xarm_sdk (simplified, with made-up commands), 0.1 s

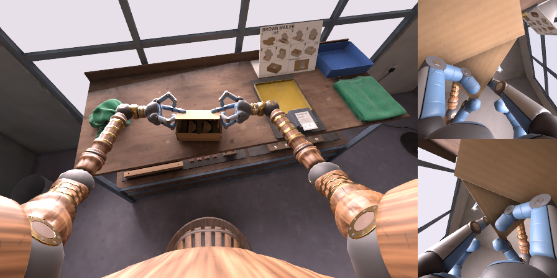R 692 -49 155, -2 100 -2, -92 -1 39, 10, tips 0 0 179, 34 0 132, 0 30 130, -34 0 132. L 693 112 155, -1 -100 -2, 92 0 -39, 12, tips 0 1 180, 32 -1 130, 4 -30 131, -34 0 132. Base. Head -2 59. Camera 105 -2 862, 52 -2 -86, -3 -100 0
right.set_servo_cartesian([692.2, -48.7, 154.8, 93.1, 67.2, -176.2])
right.set_gripper_position(44)
right.move_thumb(0.0, 0.4, 178.9)
right.move_index(33.6, -0.1, 131.7)
right.move_middle(0.0, 30.1, 130.2)
right.move_ring(-34.2, 0.1, 132.0)
left.set_servo_cartesian([693.0, 111.6, 154.7, -93.4, 67.2, 176.0])
left.set_gripper_position(52)
left.move_thumb(0.0, 1.2, 179.5)
left.move_index(31.8, -0.7, 129.7)
left.move_middle(3.5, -30.5, 130.6)
left.move_ring(-34.5, -0.1, 132.4)
base.move(0.0, 0.0, 0.0)
head.move(-1.8, 58.6)

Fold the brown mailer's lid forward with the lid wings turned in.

right.set_servo_cartesian([679.8, -40.2, 144.0, 96.2, 71.2, -174.4])
right.set_gripper_position(47)
right.move_thumb(0.0, -0.5, 178.8)
right.move_index(34.5, -0.6, 132.7)
right.move_middle(1.0, 30.9, 135.4)
right.move_ring(-34.1, 0.1, 131.8)
left.set_servo_cartesian([679.6, 102.2, 143.9, -96.4, 71.4, 173.7])
left.set_gripper_position(57)
left.move_thumb(0.0, 0.3, 179.1)
left.move_index(34.3, 0.5, 131.5)
left.move_middle(2.7, -32.3, 136.7)
left.move_ring(-34.6, -0.1, 132.3)
